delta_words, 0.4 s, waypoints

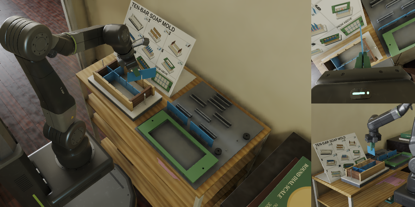R -84 919 906, 26 96 9, 32 0 -95, 2. Base. Camera 1824, 0 78 63, 100 0 0

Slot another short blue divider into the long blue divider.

R left 87 down 16 away 50 tipaway 1 ccw 21 tipright 1 close 2
